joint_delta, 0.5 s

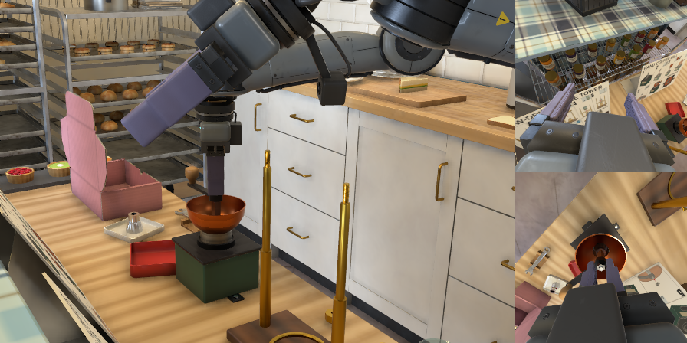R joints -2 -9 15 91 70 -82 102, 339 -348 196, 0 0 -100, 11 99 0, 21. L joints -20 -4 -9 132 1 -63 -10, 454 159 445, 75 -16 -64, -21 -98 0, 94. Torso joints 735. Base. Camera 469 706 564, -18 -93 -31, -98 19 1

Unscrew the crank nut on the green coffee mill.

R499499502502498500499480 B500500500
